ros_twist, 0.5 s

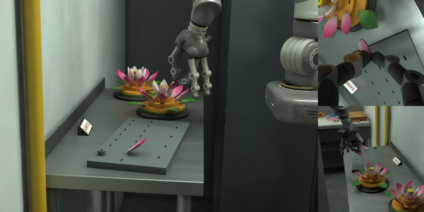R 465 -29 173, 28 -25 -93, -67 64 -37, 0, tips 0 -13 176, 30 108 169, 0 11 178, -30 108 169. Base. Camera 497 1747 527, 2 -97 -25, -100 -3 2

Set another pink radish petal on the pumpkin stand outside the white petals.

twist: {linear: {x: -0.023, y: -0.169, z: -0.044}, angular: {x: 0.00, y: 0.00, z: -0.19}}
gripper: {position: 0.000}
thumb: {thumb_x: 0.000, thumb_y: 0.000, thumb_z: 0.000}
index: {index_x: 0.000, index_y: 0.000, index_z: 0.000}
middle: {middle_x: 0.000, middle_y: 0.000, middle_z: 0.000}
ring: {ring_x: 0.000, ring_y: 0.000, ring_z: 0.000}
cmd_vel: {linear: {x: 0.000, y: 0.000}, angular: {z: 0.000}}
